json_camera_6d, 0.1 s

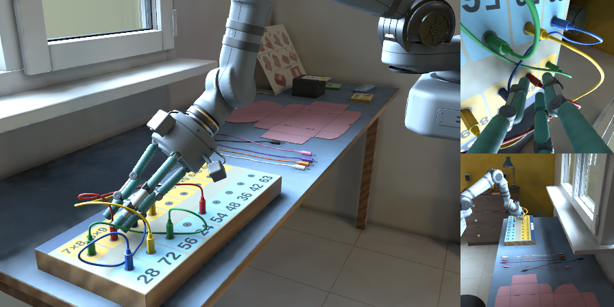R -183 108 729, -62 76 -18, 27 0 -96, 24. Camera 430, 0 -94 -35
{"arm": {"position": [-0.183, 0.108, 0.729], "rotation": [0.735, 0.646, 0.206, 0.272, -0.003, -0.962], "gripper": 0.024}}

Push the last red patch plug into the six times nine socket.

{"arm": {"position": [-0.182, 0.107, 0.730], "rotation": [0.735, 0.646, 0.206, 0.272, -0.003, -0.962], "gripper": 0.024}}
